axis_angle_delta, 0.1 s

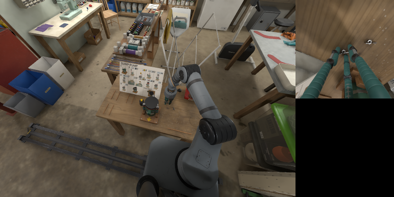R 573 135 14, 0 0 -100, -29 -96 1, 32. Base. Head 15 57. Camera 7 186 915, 52 14 -84, 25 -97 0

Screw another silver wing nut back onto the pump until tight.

position: 0.0 0.0 0.0; rotation: -0.03 0.23 0.97 0.1; gripper: 0.0
base: 0.0 0.0 0.0
